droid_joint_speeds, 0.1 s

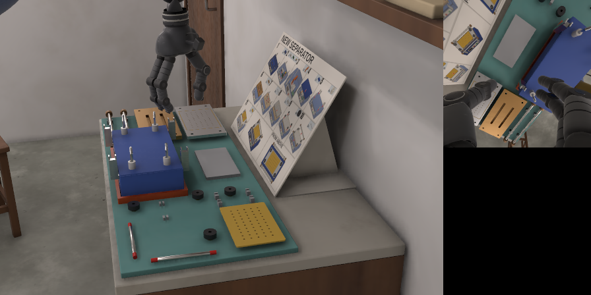R joints 127 7 -113 97 -70 33 -33, 720 104 162, 2 -3 -100, -86 -52 0, 80, tips 0 -52 177, 15 51 178, -15 50 178. Torso joints 525. Base. Camera 578 -1286 650, 15 90 -41, 98 -18 -2

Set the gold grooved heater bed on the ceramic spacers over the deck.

[-0.17, -0.40, 0.03, -0.49, -0.05, 0.00, 0.53, 0.47, 0.000, 0.000, 0.000, 0.000, 0.000, 0.000, 0.000, 0.000, 0.000, -0.004, 0.000, 0.000, 0.00]
